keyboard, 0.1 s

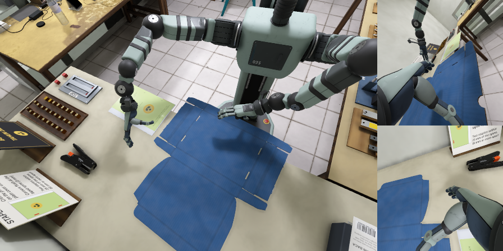R -229 681 332, 69 54 -48, -72 50 -48, 81, tips 13 -31 89, 18 110 90, 3 111 91, -11 111 88. L 149 741 441, -38 93 -1, 93 38 1, 81, tips 13 31 89, 17 -110 90, 3 -111 91, -10 -111 88. Base. Camera 1606, -6 87 48, 100 6 0

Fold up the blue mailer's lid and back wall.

R> a1 f2 s4 i1 e3 l2 x1
